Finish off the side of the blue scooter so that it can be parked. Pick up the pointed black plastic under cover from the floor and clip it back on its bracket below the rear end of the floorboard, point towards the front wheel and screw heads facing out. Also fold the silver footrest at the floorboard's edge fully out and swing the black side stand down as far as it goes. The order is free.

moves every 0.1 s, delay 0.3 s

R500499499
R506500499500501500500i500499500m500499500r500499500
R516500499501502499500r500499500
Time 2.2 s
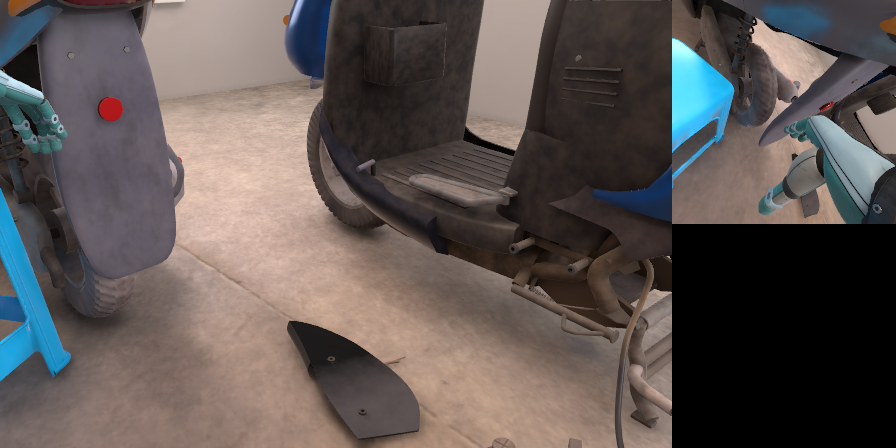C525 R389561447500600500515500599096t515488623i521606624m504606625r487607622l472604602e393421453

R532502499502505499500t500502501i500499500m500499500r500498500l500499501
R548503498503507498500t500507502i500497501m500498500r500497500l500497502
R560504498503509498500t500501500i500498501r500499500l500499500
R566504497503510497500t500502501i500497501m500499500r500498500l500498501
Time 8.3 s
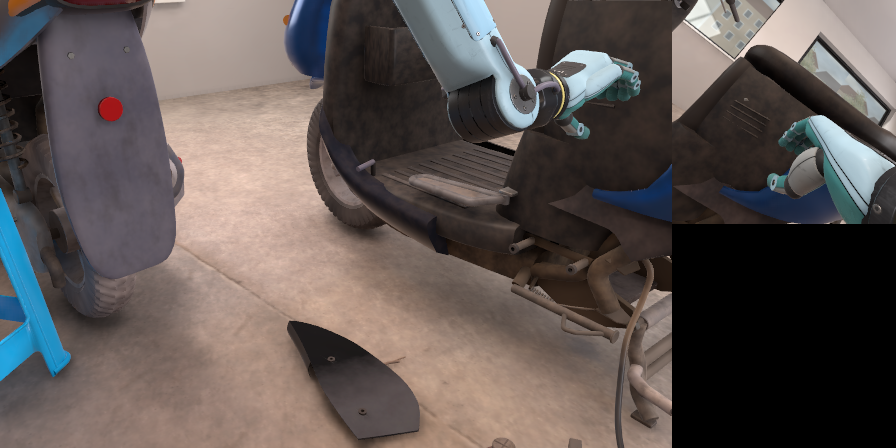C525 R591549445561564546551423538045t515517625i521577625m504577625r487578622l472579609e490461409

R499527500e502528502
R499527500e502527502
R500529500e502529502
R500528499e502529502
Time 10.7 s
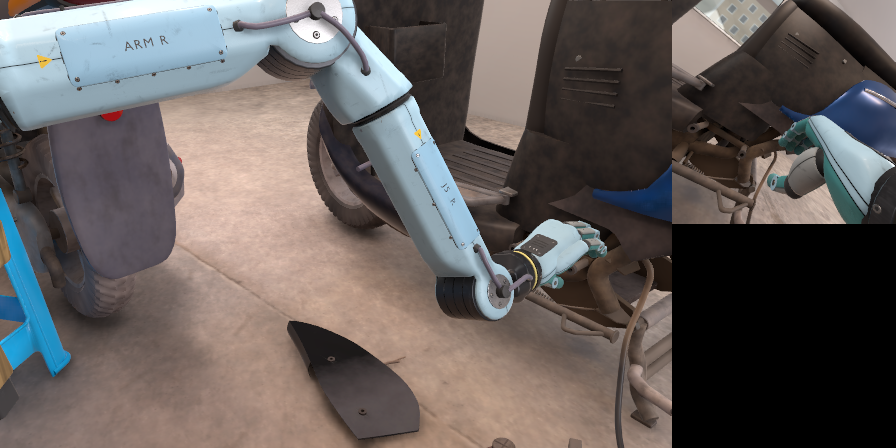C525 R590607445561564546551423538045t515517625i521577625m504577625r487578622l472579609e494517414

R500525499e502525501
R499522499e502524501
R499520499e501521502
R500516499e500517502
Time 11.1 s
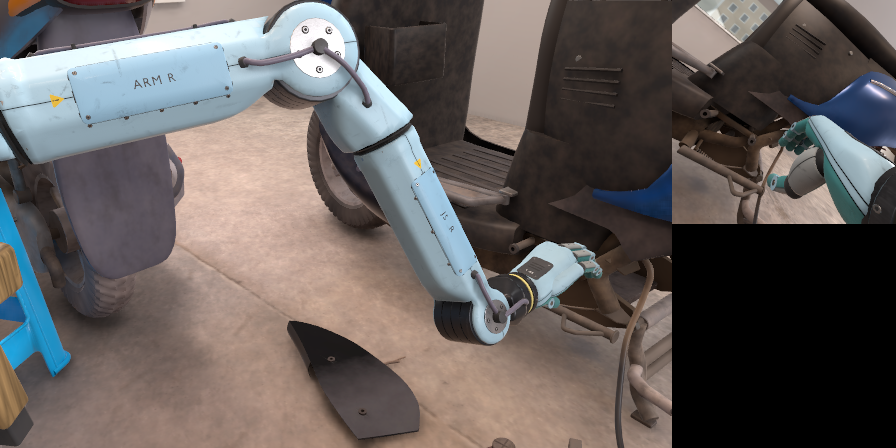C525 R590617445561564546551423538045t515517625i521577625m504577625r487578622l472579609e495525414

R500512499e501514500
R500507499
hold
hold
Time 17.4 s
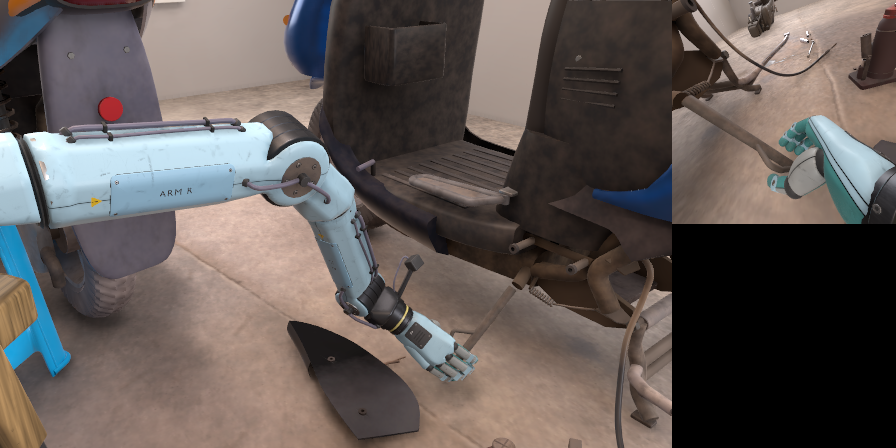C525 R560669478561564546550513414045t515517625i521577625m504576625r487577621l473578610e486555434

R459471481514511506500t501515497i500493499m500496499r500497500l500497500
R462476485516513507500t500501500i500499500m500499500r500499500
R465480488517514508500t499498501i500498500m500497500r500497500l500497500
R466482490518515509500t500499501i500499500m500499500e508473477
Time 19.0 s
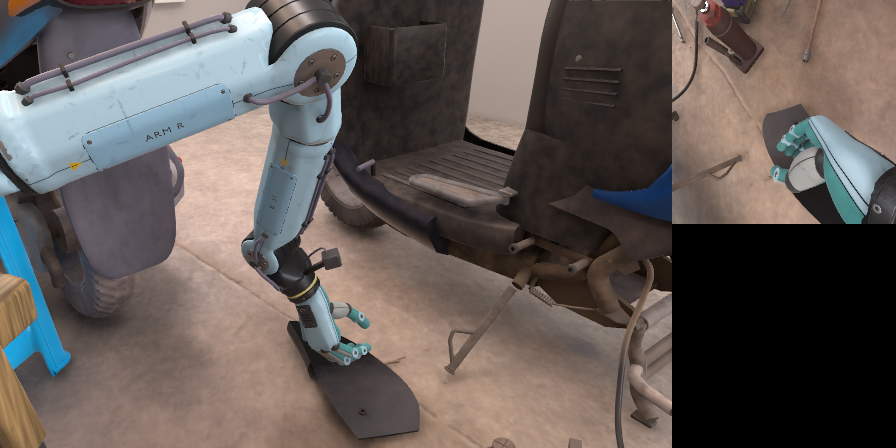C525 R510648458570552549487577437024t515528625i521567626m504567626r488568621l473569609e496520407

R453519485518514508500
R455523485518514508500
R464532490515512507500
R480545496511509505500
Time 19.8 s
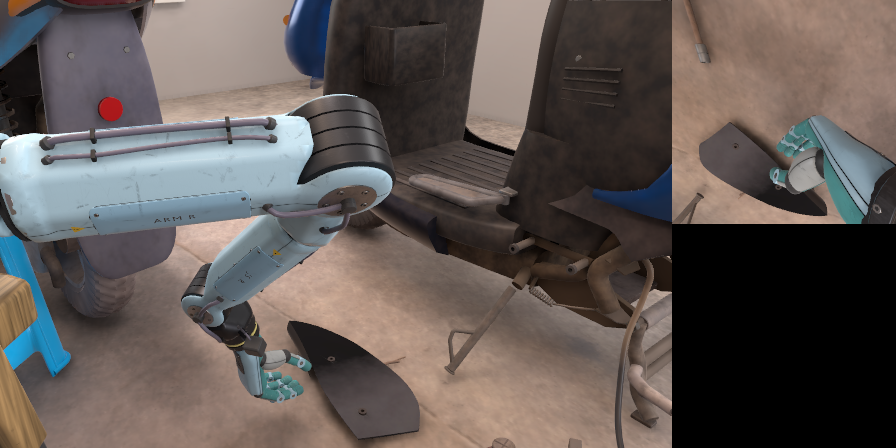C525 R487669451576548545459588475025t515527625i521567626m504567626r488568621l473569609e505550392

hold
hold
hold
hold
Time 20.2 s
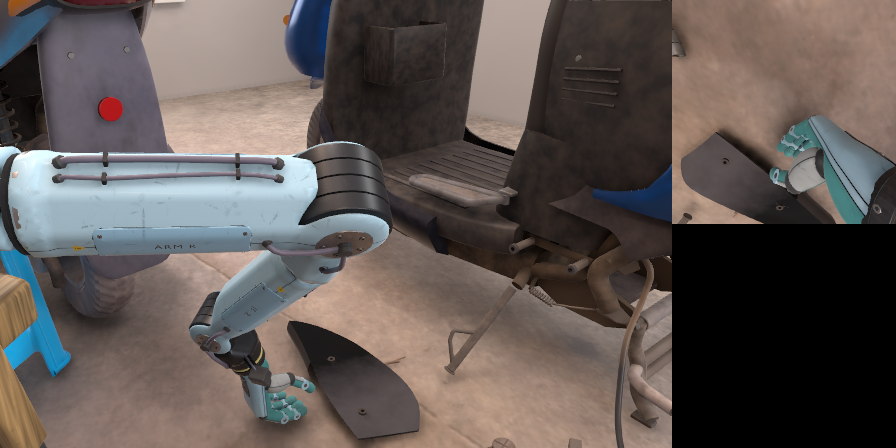C525 R488675451576547545460588476025t515527625i521567626m504567626r488568621l473569609e504557392

R506499503
R513499508
R523500515
R531500519
R536501522
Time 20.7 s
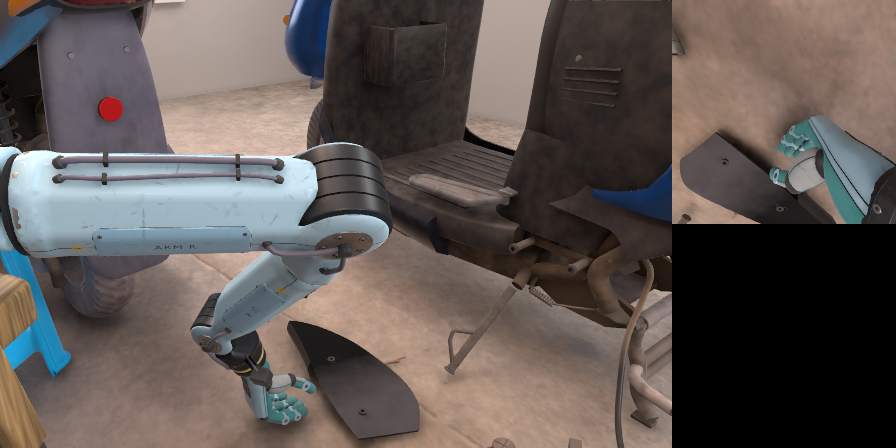C525 R489675452575547545459588475025t515527625i521567626m504567626r488568621l473569609e504557392

R537500523
R532500520
R524499515
R514499509
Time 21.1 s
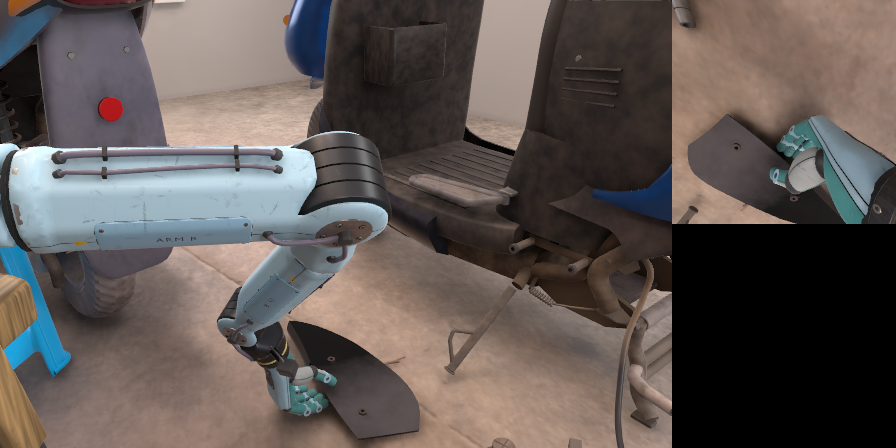C525 R500676459576547545460588475025t515527625i521567626m504567626r488568621l473569609e504554395

hold
R502499501
Rt500502500i500497500m500498500r500499500l500499500
Rt500506500i500494500m500494500r500495500l500496500
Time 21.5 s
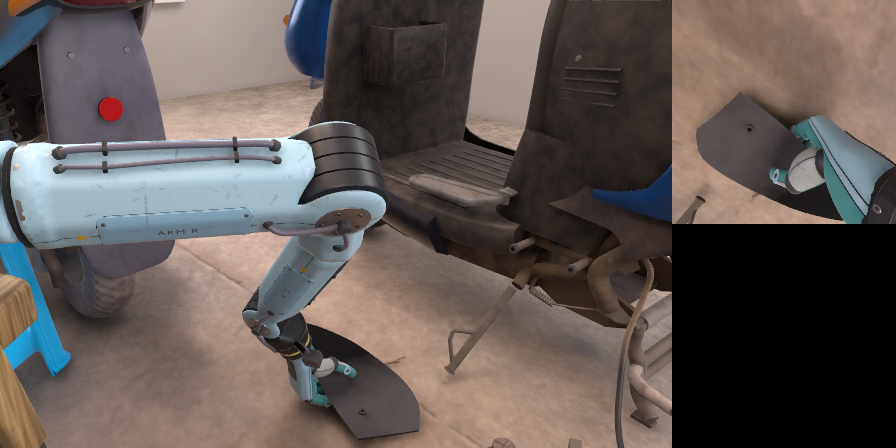C525 R506676463575547545459588475025t515527625i521567626m504567626r488568621l473569609e503553397

Ri500494500l499496500
Rt500505500i500493500m500494500r500495500l500496500
Rt500505500i500493500m500494500r500495500l500496500
Rt500505500i500493500m500494500r500495500l500496500
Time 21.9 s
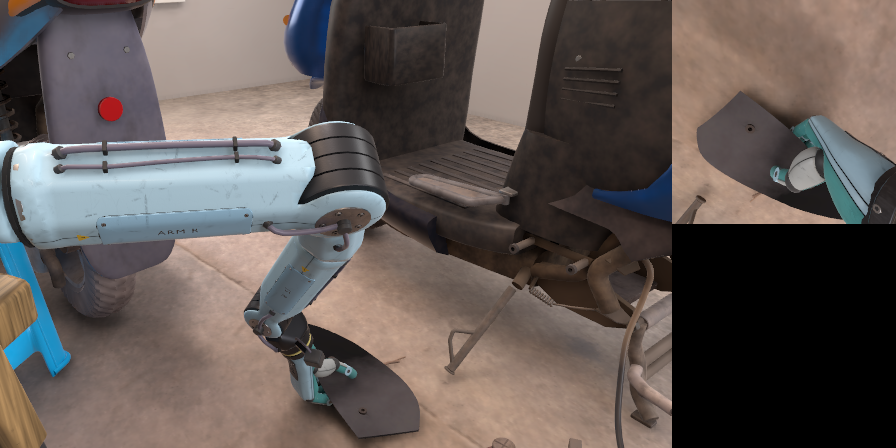C525 R507676463575547545459588475015t515531625i521562626m504562626r488564621l473566609e503553397

Rt500501499i500498499m500494499r500495500l500496500
Rt501509497i500493497m500497498r500495500l500495500
Rt503526489i499486494m500494496r500492500l500493500
Rt505540480i499479491m500491495l500492500
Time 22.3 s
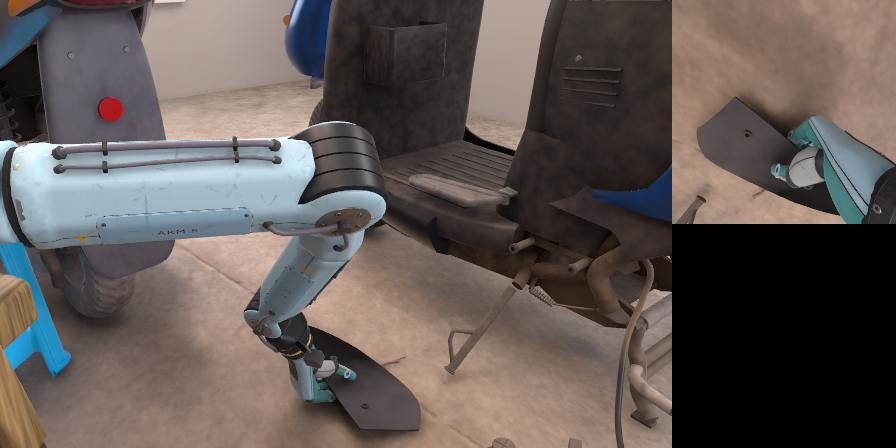C525 R507676463575547545459588475009t515533625i521556626m504556626r488558621l473561609e503553397

Rt506543477i498477489m500489495r501493497
Rr502491496l501497499
Ri500476489l502497499
Rr501493497
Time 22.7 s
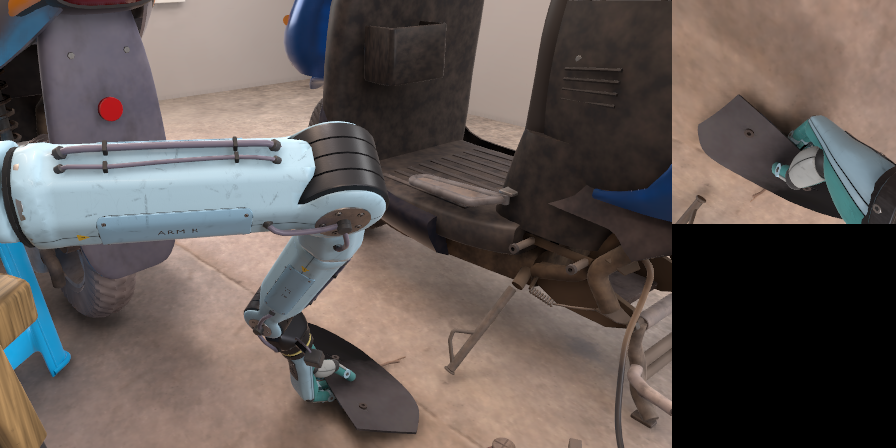C525 R507676463576547545460588475005t515535624i519555626m504555625r487554623l471555610e503553397

Rt505542477i498477489
hold
hold
R502490500501500499500
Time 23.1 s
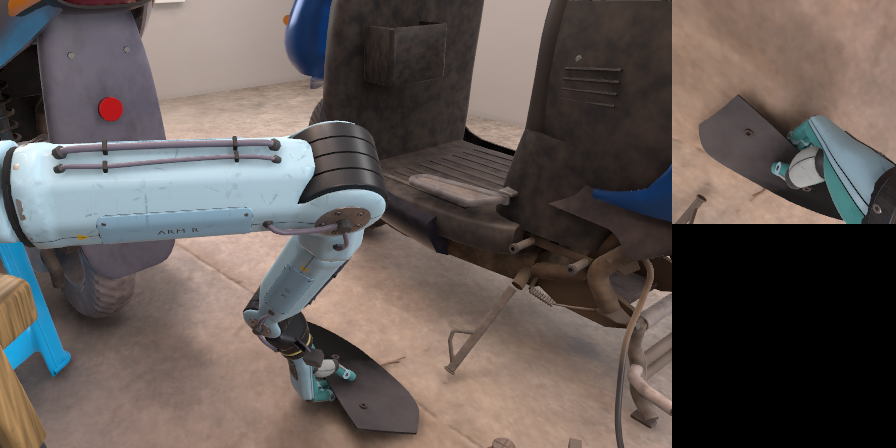C525 R507676463576547545460588475005t515534624i521554626m503554625r487553622l472554609e503553398

R504479499
R508461499502500497500
R511447498503500496500
R515438497504500494500t504541477i499475487m502491495l500499500
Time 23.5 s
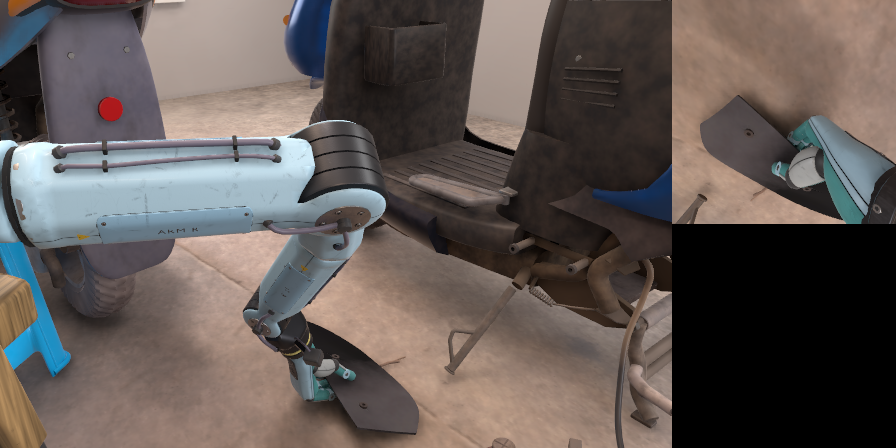C525 R507674463576546545461589475005t515535624i520555626m503554625r487553622l472553609e503551397

R518436495505499492500
R525441494506499488500
R532448493508499485500
R537461492510499481500
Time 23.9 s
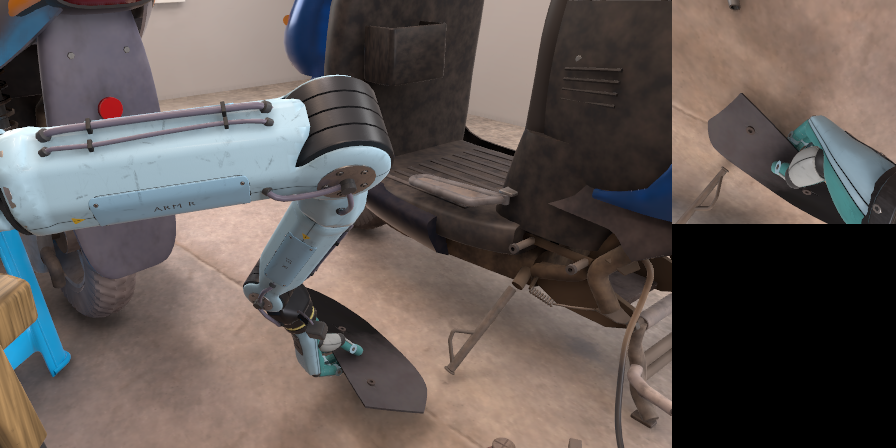C525 R512656462578540547466592479004t517535624i521556626m505554625r488552622l473552609e504536392

R539471492511499479500
R539480491511499479500
R540484491511498479500t502541477m500492496l501499499
R541485491512498478500
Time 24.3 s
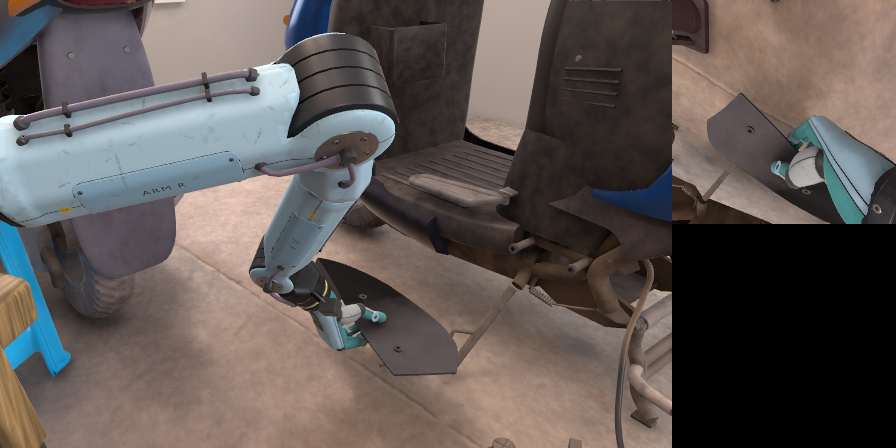C525 R523640460584520551484598488005t517535624i521556626m505554625r488552622l473552609e504531382

R540486491512498478500
R540486491512499478500
R541486491511499478500
R541486491511499478500l499500500
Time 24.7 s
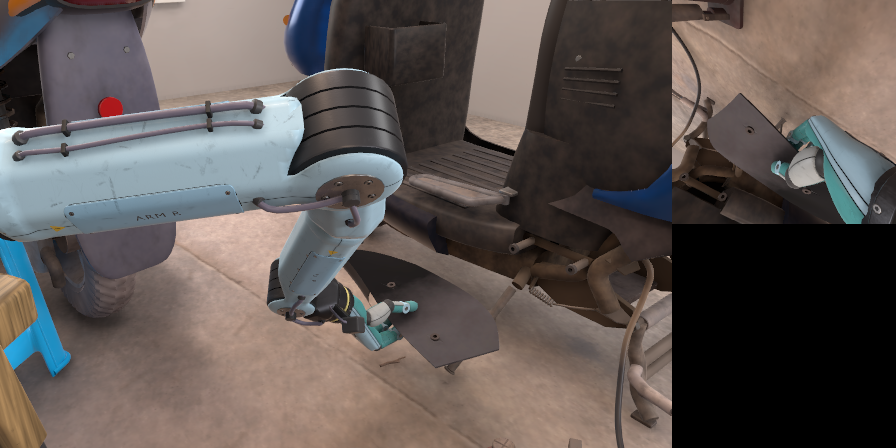C525 R537634458584492554508600501005t517535624i521556626m505554625r488552622l474551608e506538373

R542486492511498479500
R543486494511498479500
R545488497511498479500
R547492504510499481500t501541477r501494497l501499500
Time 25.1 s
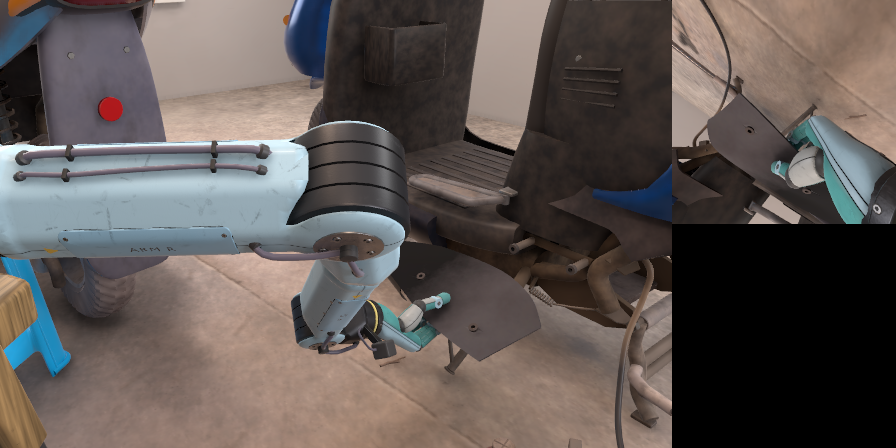C525 R551629455578465552532594515005t517535624i521556626m505554625r488552622l473552608e506548367

R547497513508499483500
R546502522507499487500
R542505525505499490500
R534506523504499493500
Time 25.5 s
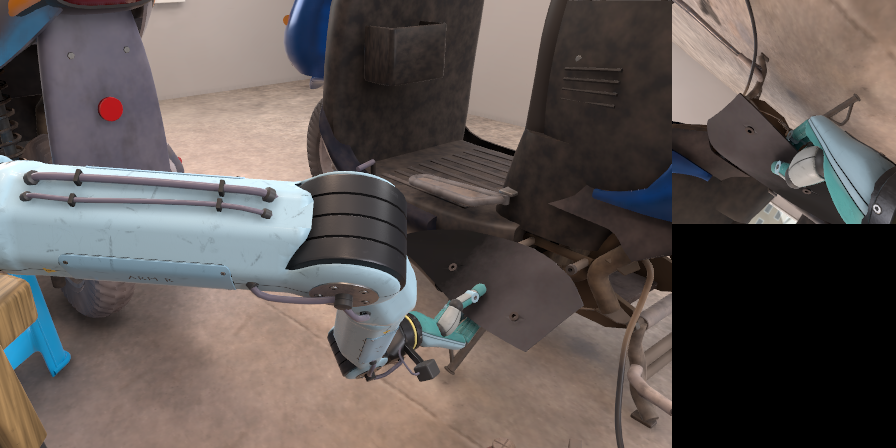C525 R568625457566441547553580527005t516535624i521556626m505554625r488552621l473551609e506558368

R525505518
R515503511501500498500
R507500506
hold
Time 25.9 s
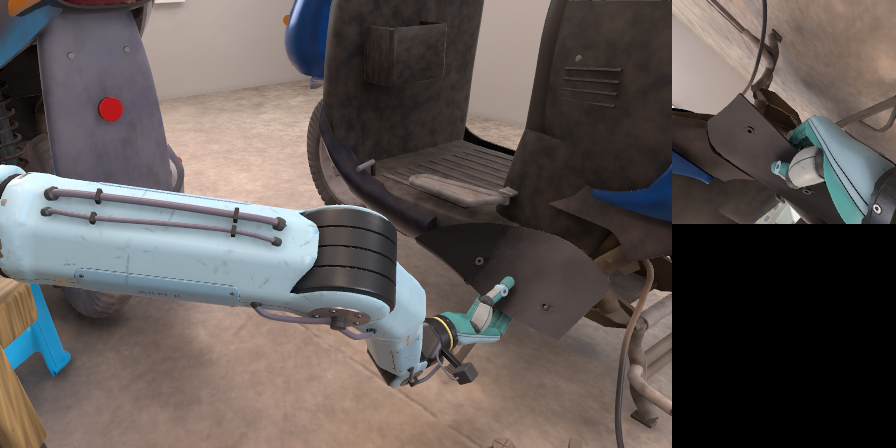C525 R579627464560434545559574531005t516535624i521556626m505554625r488552621l473551609e505569377

hold
hold
R502498502501500500500
R504497503501499500500
R508497505502498499500
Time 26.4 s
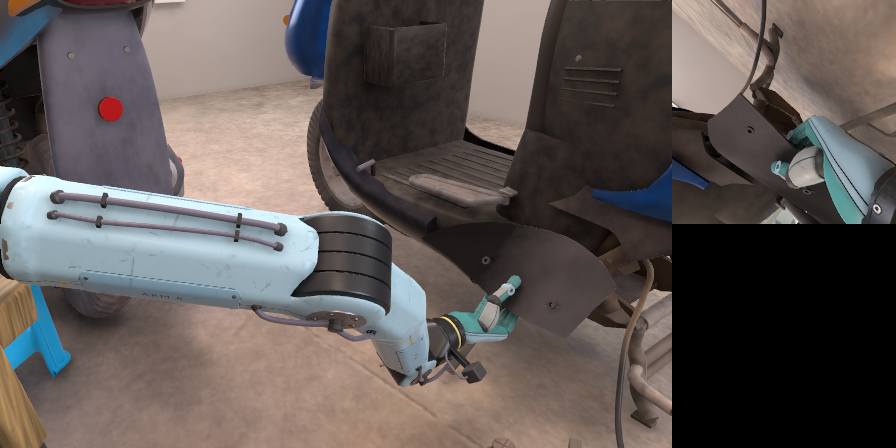C525 R580627465560433545560574531005t516535624i521556626m505554625r488552621l473551609e504570379

R510497506503498499500
R510497506503498499500
R508497505t500541478m500493497
R505497503501499500500
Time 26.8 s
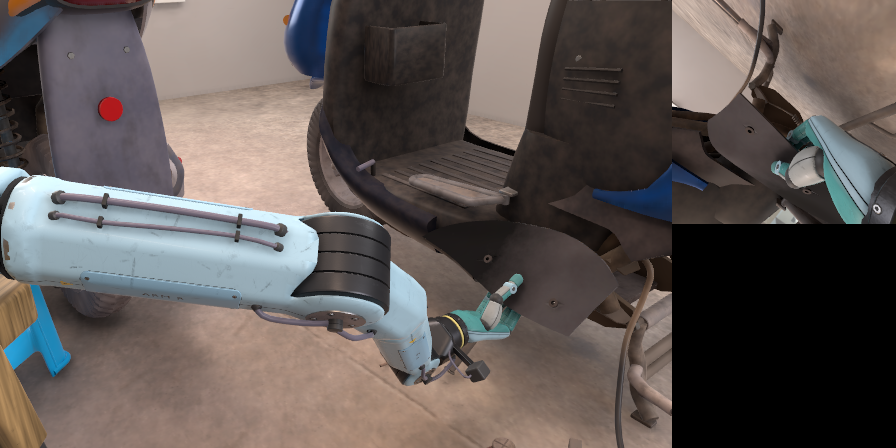C525 R582627467559432544560573533005t516535624i521556626m505554625r488552621l473551609e504571380

hold
hold
hold
R500497500501499500500
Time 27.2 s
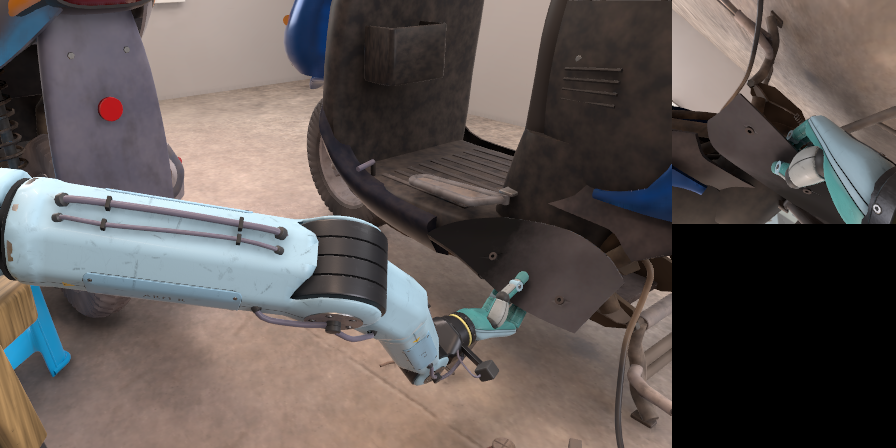C525 R584627468558431544559573535005t516535624i521555626m505554625r488552621l473551609e504573382

hold
R502497501
R502497502
R503497502
R503497502
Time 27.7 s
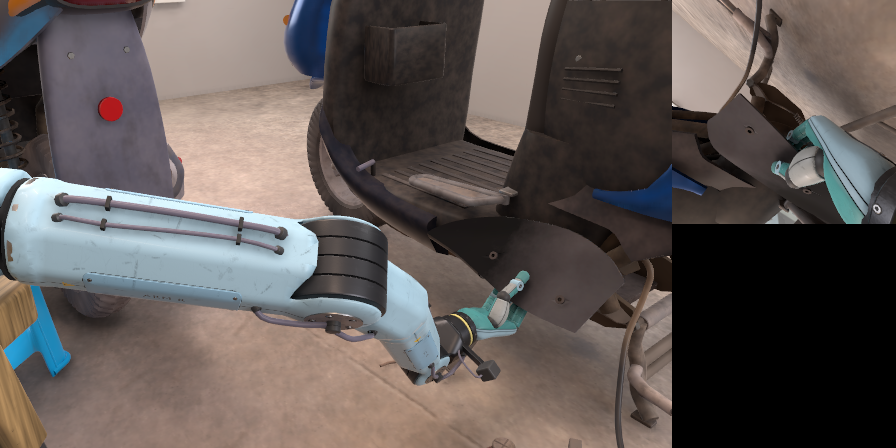C525 R585627468558431544559572536005t516535624i521555626m505554625r488552621l473551609e504572382

hold
hold
hold
hold
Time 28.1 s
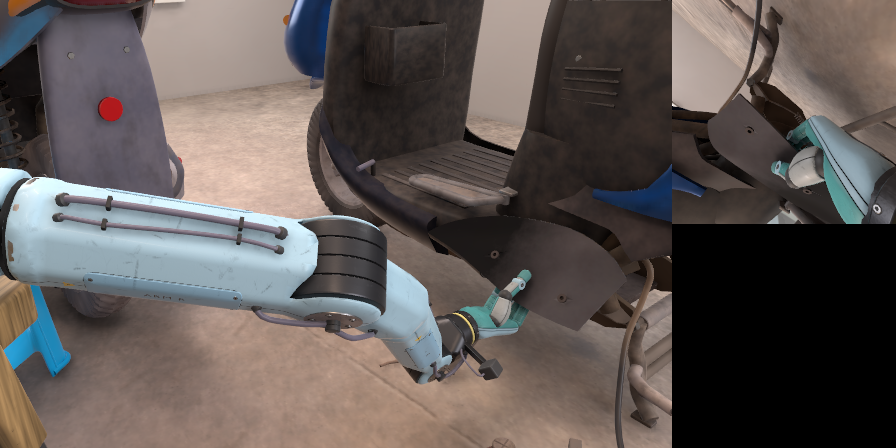C525 R586626469558431544559572536005t516535624i521555626m505554625r488552621l473551609e504573383

R503496502499500501500
R505494504499500502500
R507493505498500503500
R507492505498500503500
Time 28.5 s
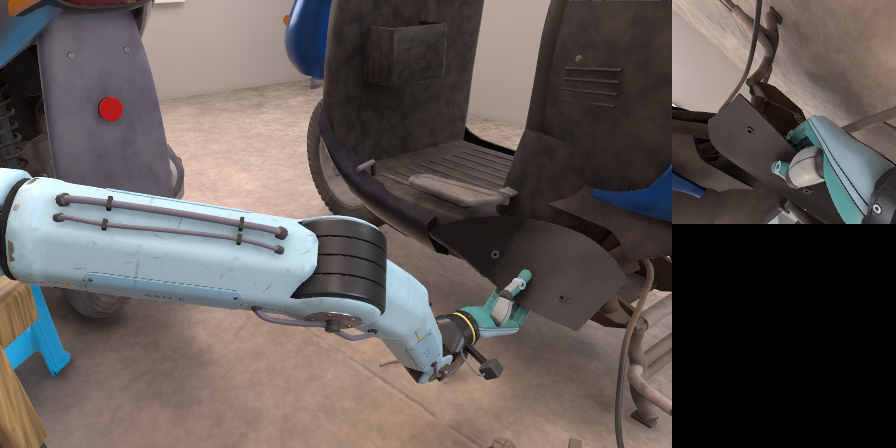C525 R586626469558432544558573536005t516535624i521556626m505554625r488552621l473551609e504573383

R507492505t499541477i498476488m500494497r501494497
R507492505t505542476m500491494r501496498
hold
hold
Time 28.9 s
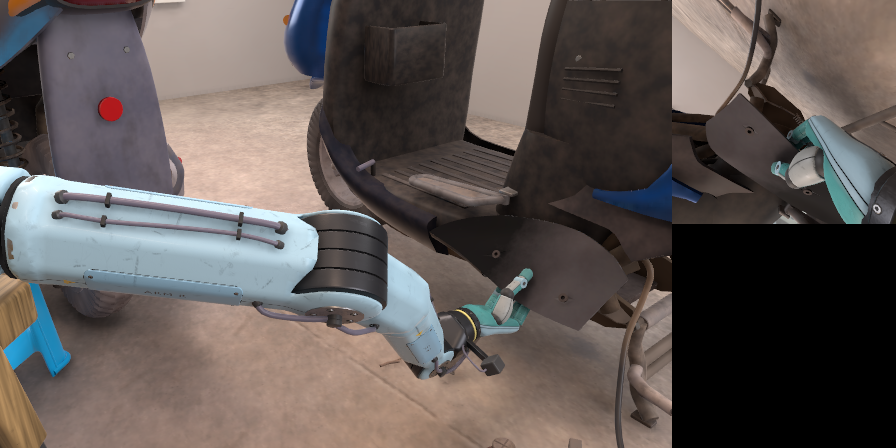C525 R587627470560435546556575534005t516534625i521554625m505553624r488551621l473551609e504571383

hold
R502494501501500498500
R499496499503500496500
R497498498503500495500
R496498497503500496500
R496499497
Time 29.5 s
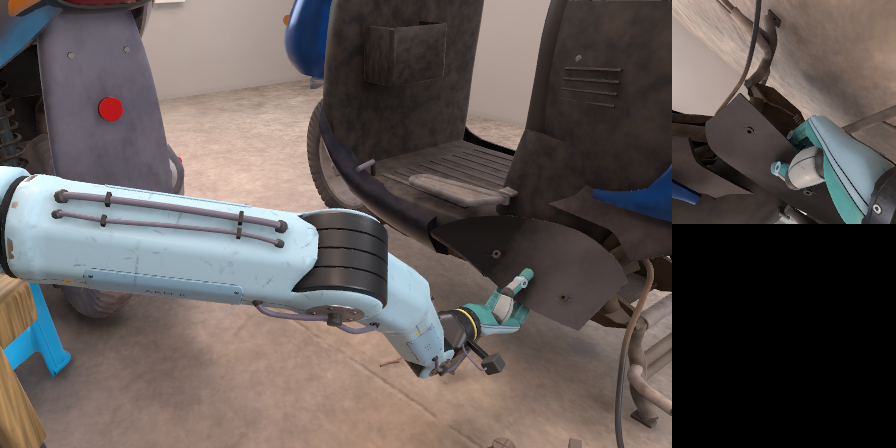C525 R586626470559433545557574535004t517535624i521555626m505554624r488551621l474551609e504572383

Rt504539478i498474486m500488494l500499500
R497499497
hold
hold
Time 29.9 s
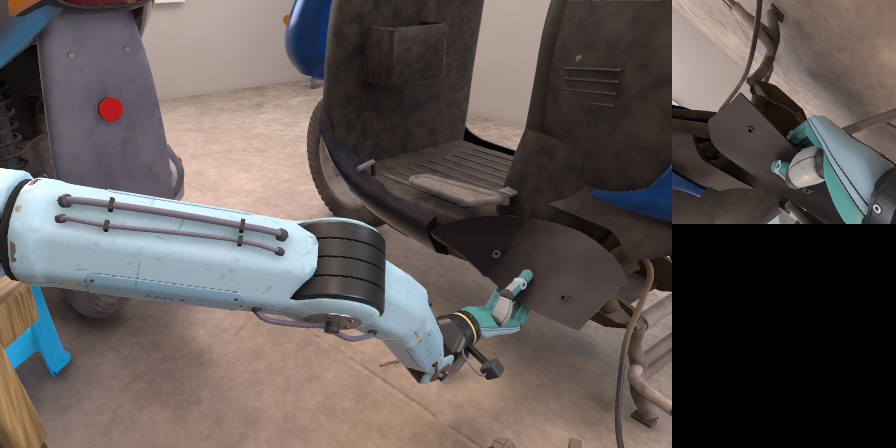C525 R586626469557430543560571537004t517537624i521557626m505555625r488553621l473552609e503574384

R499498498
R500498499500500501500t502530487i498479491m501490496r500495498
R500497499t500511497i499493498m500497499r500498499l500499500
Rt500500499i500501500m500501500r500501500l500501500
Rt500500499i501501500
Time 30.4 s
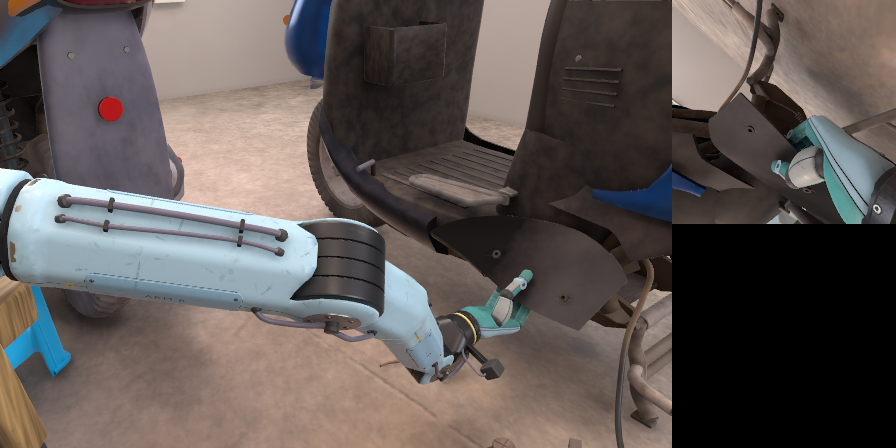C525 R586626469557430543560571536005t517536624i521557626m504555625r488553621l473552609e503574384

Ri501501500m500501500r500501500l500501500
Rt501500500r500501500l500502500
R500498500t500498500i500502500m500503500r501503500l500503500
Rt500494500i499506499m500507499r500506500l500506499
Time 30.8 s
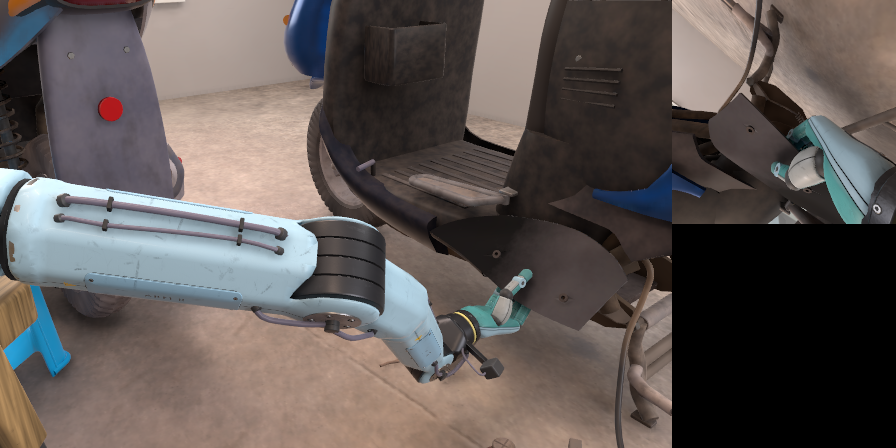C525 R586626469557431544559572536010t517534624i522560627m503558625r488555622l473554609e503573383

Rt499492500i499509498m500511499r500510499l500509500
Ri499506499m500507500r500510500l499512500
Rt499497501i500502500r500506500
Rl499506500
hold
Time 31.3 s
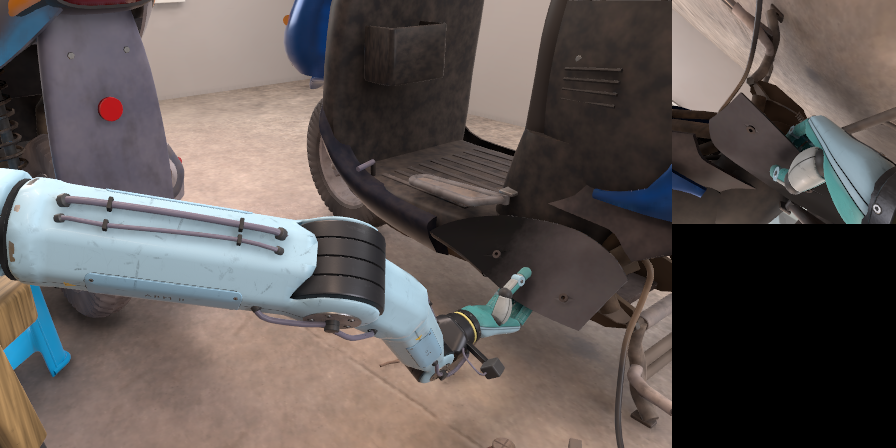C525 R586626469557431543559572536026t516527624i521568625m503567625r488566621l473566609e503573383

hold
R495504498497500503500
R489510497495500506500
R481520494492500511500
R474527493490500515500
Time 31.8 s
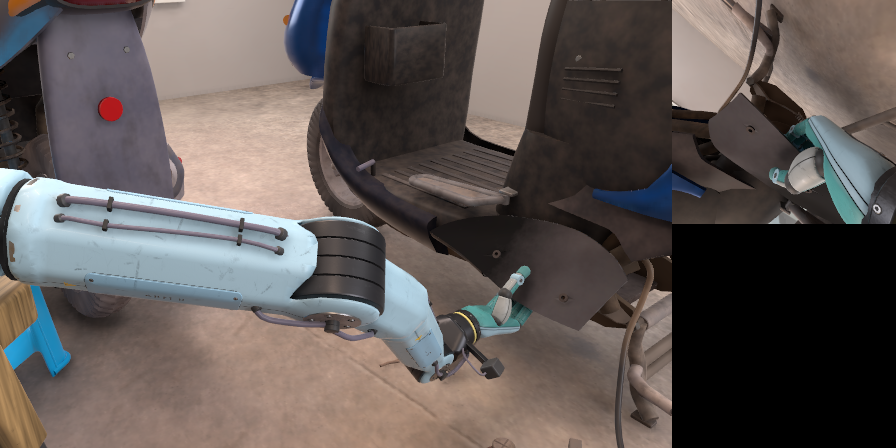C525 R586626469558431543559572536026t515526625i521567625m503567625r488567621l472569609e503573383

R467528493487499518500
R460522493487499519500
R451507496487498518500e505455491
R443491499488497517500e505445495
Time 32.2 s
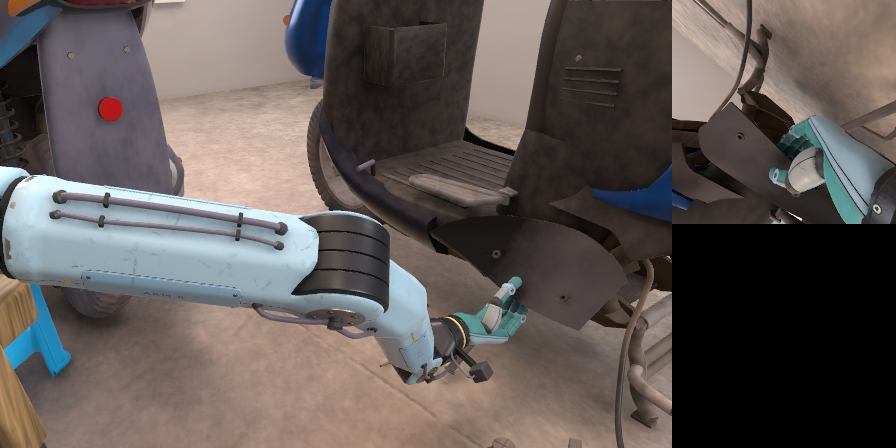C525 R580634468566443550549582529026t515526625i521567625m503567625r488567621l472569609e505568379

R439476502489496515500e503437500
R439468506490496514500t500499500i500501500r500501500l500501500
R444460515490497513500
R450459526490497514500m501501501r500502500l500501500
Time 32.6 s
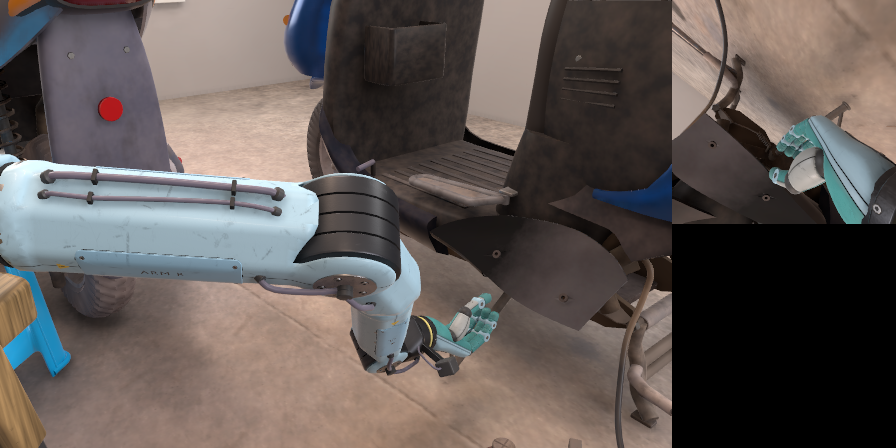C525 R561637467574469560528595515026t515526625i521567625m503567625r488567621l472569609e506552376

R458458538489497515500t500498500i500502500m501502501r500502500l500502500
R465457545489497515500t500499500i500501500m500501500l500501500
R470457551489498515500t500497500i500503500m500503500r500503500l500503500
R472457553489498515500t500499500i500501500m500501500r500501500l500501500
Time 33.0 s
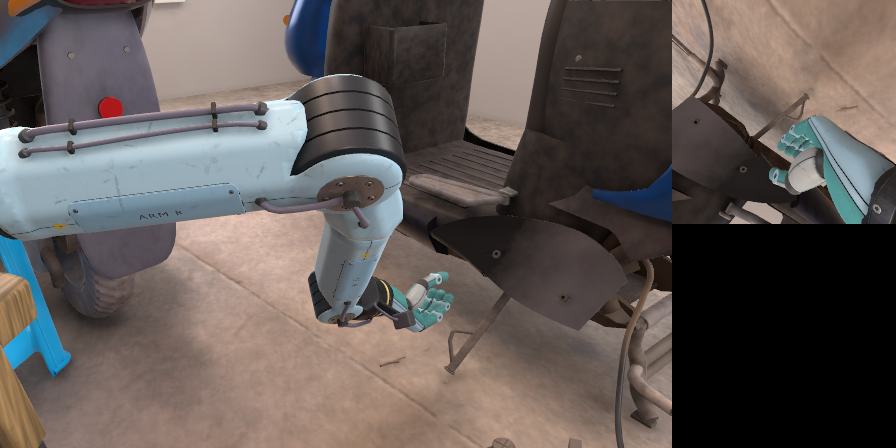C525 R545627472575486565514599505028t515526625i521568625m504568625r488569621l473570609e504529383

R475458555488498516500t500497500i500503500m500504500r500503500l500503500e452433564
R478460555489498515500t500499500i500501500m500501500r500501500l500501500e445438566
R486467551491499513500t500497500i500502500m500503500r500502500l500503500e446452563
R494475545493499510500e453469555
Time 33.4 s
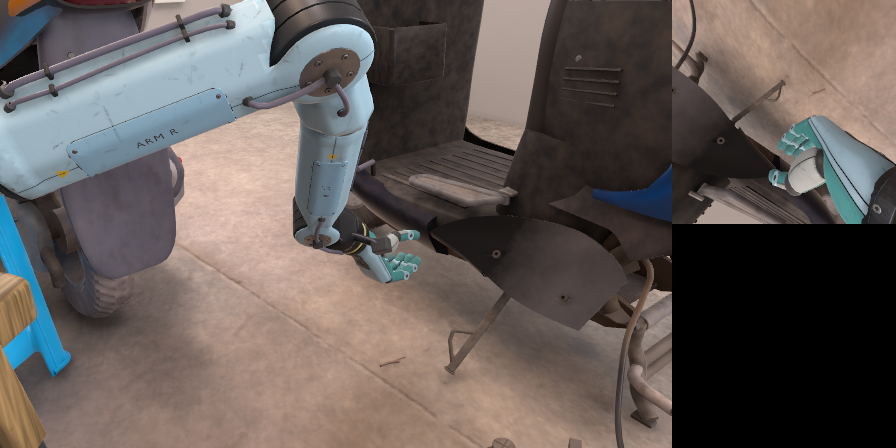C525 R535615488574508567497600491032t515523625i521571625m504570626r488571622l473573609e493506401

R501481539495500508500m500501500e463484546
R506484541496500507500i500501500r500501500e481501531
R514487546496500506500e504521516
R520491549496499507500e521539509
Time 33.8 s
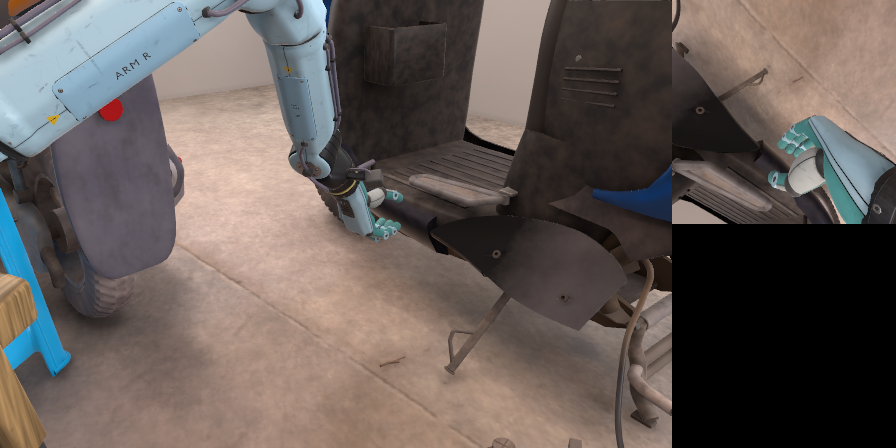C525 R530606504570526567483596480037t515521625i521573625m504573626r488573622l473576609e476493420

R526495546496499506500e525548507
R530497539
R532499532499499502500
R533499526
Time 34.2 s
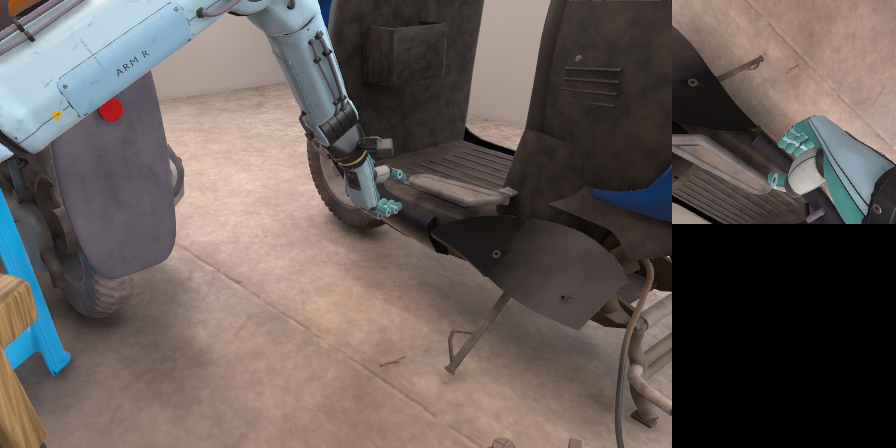C525 R535602520568534565476594476038t515520625i521573625m504573626r488574622l473576609e479503425

R528500520
R521500514500500500500
hold
R505498503
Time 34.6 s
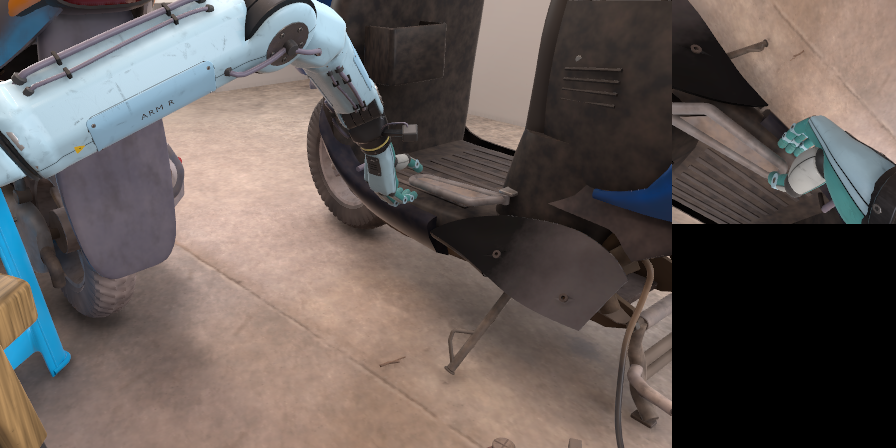C525 R545602531566538565473593474038t515520625i521573625m504573626r488574622l473576609e484518429

hold
hold
hold
hold
